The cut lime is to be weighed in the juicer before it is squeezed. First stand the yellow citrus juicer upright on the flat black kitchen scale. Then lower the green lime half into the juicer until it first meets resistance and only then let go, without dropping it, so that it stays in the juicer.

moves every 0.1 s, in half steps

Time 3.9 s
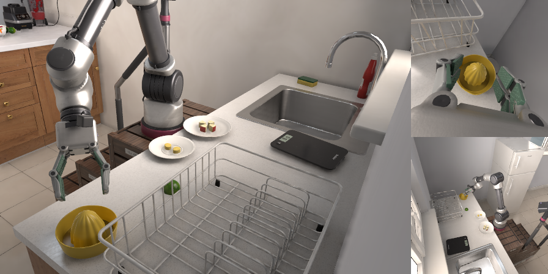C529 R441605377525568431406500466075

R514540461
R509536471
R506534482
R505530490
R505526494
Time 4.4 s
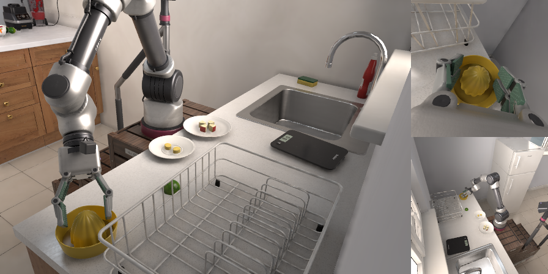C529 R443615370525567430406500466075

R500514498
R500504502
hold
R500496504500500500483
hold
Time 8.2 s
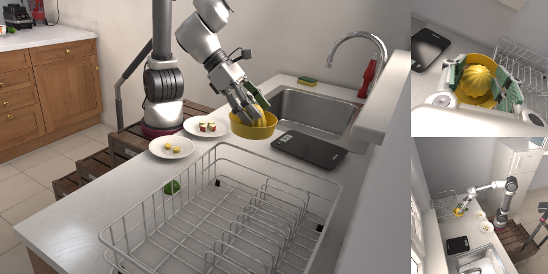C529 R537577430567567468457500409063

R590502563500476500500
R590502563500476500500
R590502563500478498500
R590502563500478498500
R590500563500476498500
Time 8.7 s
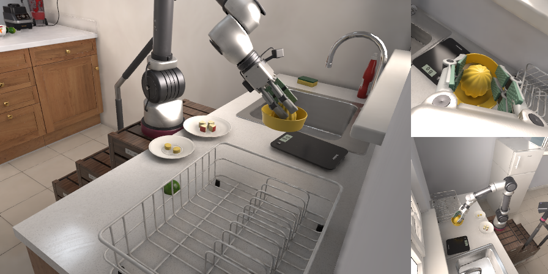C529 R561578446572568483477500403063

R590500563502476498500
R588502563502478498500
R588504563500478498500
R588510563500478498500
R586522561500478500500
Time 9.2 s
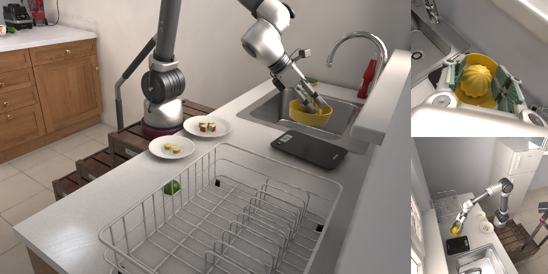C529 R585581461574568498497500400063

R575542554500482500500
R562564544500484498500
R543586530500490498500
R524596516500494500500
R509584507
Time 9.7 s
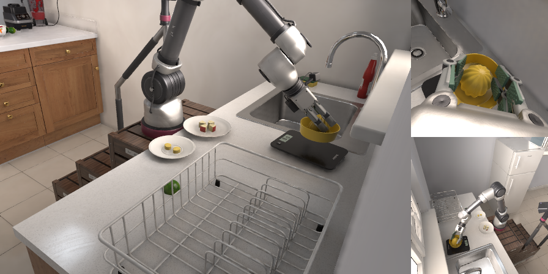C529 R598601470574567505507500400063

R500564502
R496536500
hold
hold
hold
hold
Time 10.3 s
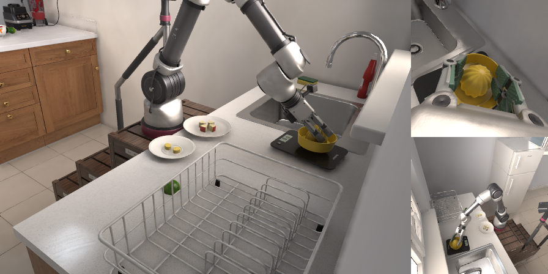C529 R598608470574567506507500400063

hold
R500498500
hold
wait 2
R498498502
R498504502
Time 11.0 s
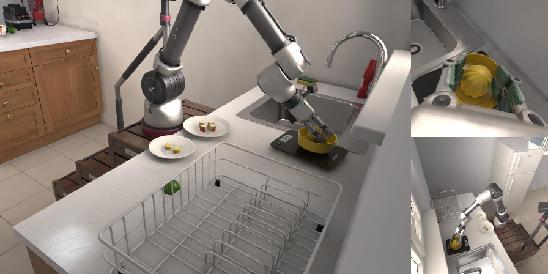C529 R598608469574567506507500400063

R498508502
R498508502
R498506502
R498504502
R498504502
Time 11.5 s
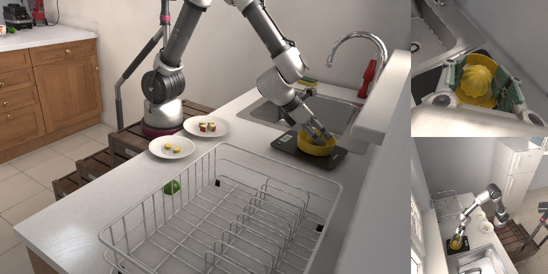C529 R598611469574567506507500400063

R498504500
R498502500
R498502502
R498502502
R498496502
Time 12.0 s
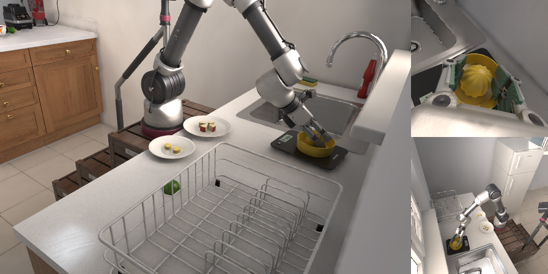C529 R598612469574567505507500400063

hold
hold
hold
hold
hold
